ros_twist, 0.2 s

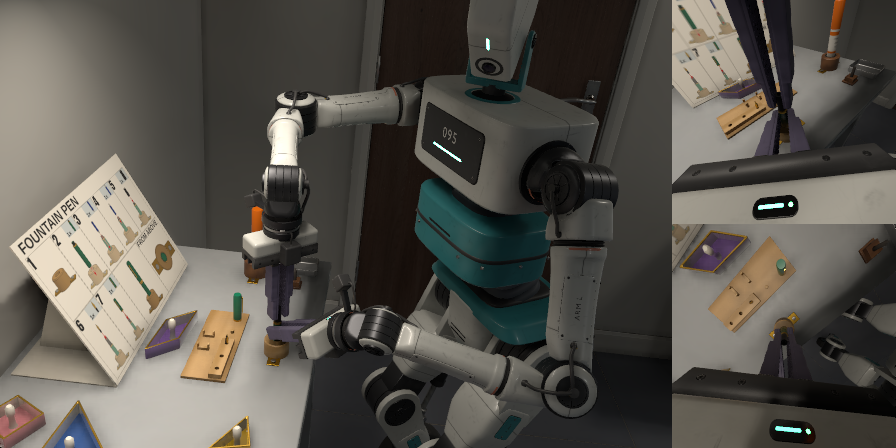R 473 16 98, 0 0 -100, -98 -22 0, 12. L 472 18 53, 41 -78 -47, -89 -46 0, 15. Camera 779 943 782, -36 -82 -45, -93 37 7

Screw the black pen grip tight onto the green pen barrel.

right_twist: {linear: {x: 0.000, y: 0.000, z: 0.000}, angular: {x: 0.00, y: 0.00, z: 0.00}}
right_gripper: {position: 0.022}
left_twist: {linear: {x: 0.000, y: 0.000, z: 0.000}, angular: {x: 0.00, y: 0.00, z: 0.00}}
left_gripper: {position: 0.000}
